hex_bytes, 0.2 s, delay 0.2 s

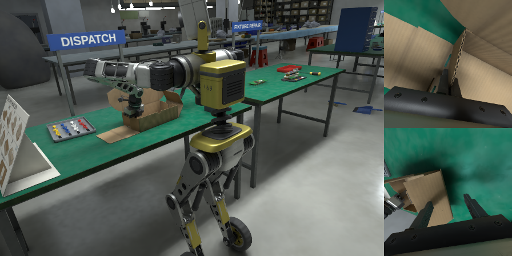R -116 439 1545, -35 87 -35, 61 50 62, 74. L -354 535 1306, -24 96 14, 51 0 86, 2. Base. Camera 552, -2 40 92, 100 4 0

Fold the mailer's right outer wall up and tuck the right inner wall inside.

80673A8E183B80E7F53F9800800800800800800FFF800800800
